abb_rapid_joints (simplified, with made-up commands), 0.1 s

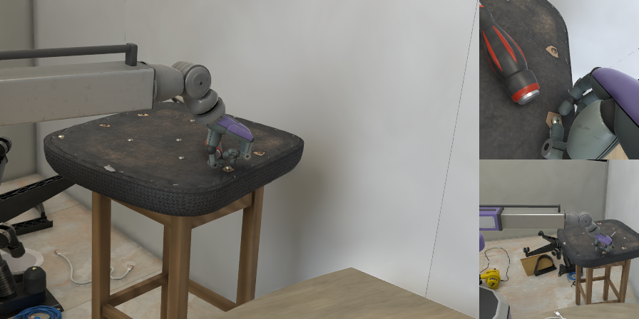R joints -55 88 293 -5 -52 8, 555 727 203, 1 -1 -100, 65 76 -1, 1, tips 18 33 104, 18 62 104, 6 35 82, -8 31 75, -18 32 66. Torso joints 431. Camera 964 -712 783, -24 90 -35, 96 28 7
MoveAbsJ [-55.1,88.2,292.9,-5.2,-51.7,7.6], v10, fine, tool0;
g_MoveTo 0.6;
Set_thumb [18.1,33.0,103.6];
Set_index [18.4,62.1,103.9];
Set_middle [6.4,35.0,82.4];
Set_ring [-8.5,30.7,75.3];
Set_little [-17.7,31.6,66.4];
Set_torso [431.0];

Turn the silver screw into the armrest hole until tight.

MoveAbsJ [-52.2,88.0,302.8,14.9,-52.8,-35.9], v1000, fine, tool0;
g_MoveTo 2.2;
Set_thumb [17.6,32.6,103.3];
Set_index [18.2,62.5,104.1];
Set_middle [6.4,36.0,85.4];
Set_ring [-9.0,31.2,77.8];
Set_little [-17.7,32.6,68.4];
